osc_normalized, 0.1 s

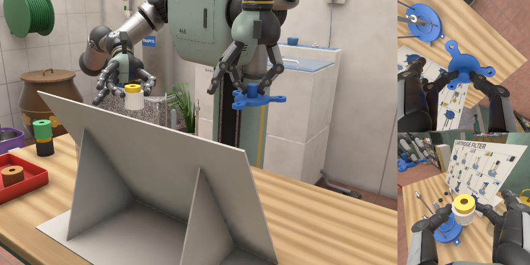R 505 218 207, 35 87 -35, 93 -37 1, 38, tips 0 -29 144, 23 77 145, 0 27 146, -23 87 141. L 397 493 259, -1 0 -100, -68 73 1, 15, tips 0 18 144, 23 -77 145, 0 -15 146, -23 -81 144. Camera 969 977 438, -62 -70 -35, -75 66 2

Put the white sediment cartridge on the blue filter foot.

[-0.073, 0.102, 0.053, -0.011, -0.004, 0.114, 0.63, 0.000, 0.000, 0.000, 0.000, 0.000, 0.000, 0.000, 0.000, 0.000, 0.000, 0.000, 0.000, 0.000, 0.000, 0.000, 0.000, 0.000, 0.000, 0.99, 0.000, 0.000, 0.000, 0.000, 0.000, 0.000, 0.000, 0.000, 0.000, 0.000, 0.000, 0.000]
